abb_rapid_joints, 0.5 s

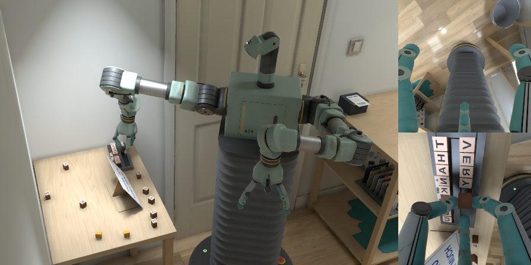R joints 148 74 81 113 90 55 -120, -90 -604 64, 7 -13 -99, 4 99 -13, 27, tips 0 -19 146, 16 11 147, -23 13 146. L joints 103 14 -81 88 -124 129 -30, 487 20 358, 0 0 -100, 50 -87 0, 142, tips 0 82 147, 71 -41 147, -71 -41 147. Torso joints 418. Base. Camera 1628 -70 1361, -82 -9 -56, -13 99 4
T_ROB_R: MoveAbsJ [147.6,73.5,80.5,113.5,90.0,55.4,-120.3], vmax, fine, tool0;
T_ROB_R: g_MoveTo 26.9;
T_ROB_R: Set_thumb [0.0,-18.9,146.4];
T_ROB_R: Set_index [15.6,10.8,147.3];
T_ROB_R: Set_middle [-22.8,13.4,146.5];
T_ROB_L: MoveAbsJ [103.0,14.3,-80.6,88.1,-123.5,128.6,-29.9], vmax, fine, tool0;
T_ROB_L: g_MoveTo 142.1;
T_ROB_L: Set_thumb [0.0,82.0,146.6];
T_ROB_L: Set_index [71.1,-41.0,146.5];
T_ROB_L: Set_middle [-71.1,-41.0,146.5];
Set_torso [417.5];
Set_base [0.0,0.0,0.0];

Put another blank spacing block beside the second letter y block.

T_ROB_R: MoveAbsJ [147.3,75.5,83.7,110.6,91.6,50.1,-118.3], vmax, fine, tool0;
T_ROB_R: g_MoveTo 12.4;
T_ROB_R: Set_thumb [0.0,-14.3,144.5];
T_ROB_R: Set_index [10.6,4.3,144.3];
T_ROB_R: Set_middle [-22.9,13.5,146.4];
T_ROB_L: MoveAbsJ [103.0,14.4,-80.6,88.1,-123.5,128.7,-29.9], vmax, fine, tool0;
